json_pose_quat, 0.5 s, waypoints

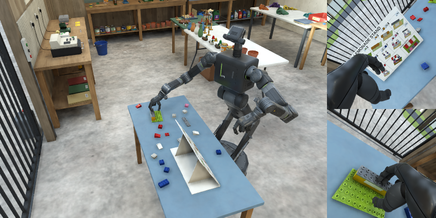R 488 -401 67, 0 0 -100, 86 -52 0, 41, tips 15 19 124, 24 74 125, 6 74 125, -10 40 66, -21 39 60. L 423 423 313, 0 0 -100, -82 57 0, 47, tips 15 -15 124, 24 -78 125, 7 -77 125, -10 -40 66, -21 -39 59. Base. Camera 1476 1058 1260, -49 -67 -56, -79 61 -3
{"right": {"position": [0.488, -0.401, 0.067], "rotation": [0.001, -0.871, -0.491, 0.000], "gripper": 0.041, "thumb": [0.015, 0.019, 0.124], "index": [0.024, 0.074, 0.125], "middle": [0.006, 0.074, 0.125], "ring": [-0.010, 0.040, 0.066], "little": [-0.021, 0.039, 0.060]}, "left": {"position": [0.423, 0.423, 0.313], "rotation": [0.000, 0.463, -0.886, -0.001], "gripper": 0.047, "thumb": [0.015, -0.015, 0.124], "index": [0.024, -0.078, 0.125], "middle": [0.007, -0.077, 0.125], "ring": [-0.010, -0.040, 0.066], "little": [-0.021, -0.039, 0.059]}, "base": [0.000, 0.000, 0.000]}

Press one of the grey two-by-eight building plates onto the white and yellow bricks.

{"right": {"position": [0.483, -0.398, 0.045], "rotation": [0.015, -0.869, -0.494, 0.018], "middle": [0.006, 0.074, 0.126], "ring": [-0.010, 0.040, 0.067]}, "left": {"position": [0.421, 0.424, 0.313], "index": [0.024, -0.077, 0.125], "middle": [0.006, -0.077, 0.125]}}
